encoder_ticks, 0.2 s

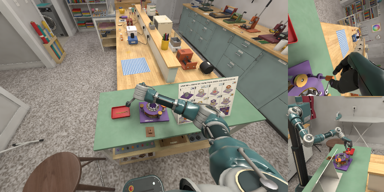R joints 49 30 -66 95 10 -77 29, 620 -106 150, 20 -47 -86, 93 37 2, 4, tips 15 32 125, 16 59 126, 6 44 74, -10 40 66, -22 39 59. Torso joints 872. Base. Head -10 50. Camera 130 -17 729, 63 -11 -77, -18 -98 0
2605,2390,1296,3128,2166,1177,2374,4,15,32,125,16,59,126,6,44,74,-10,40,66,-22,39,59,872,0,0,2048,1933,2617

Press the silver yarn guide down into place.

2610,2450,1354,3127,2342,1276,2327,0,15,38,124,16,54,126,6,44,74,-10,40,66,-21,39,59,873,0,0,2048,1934,2617
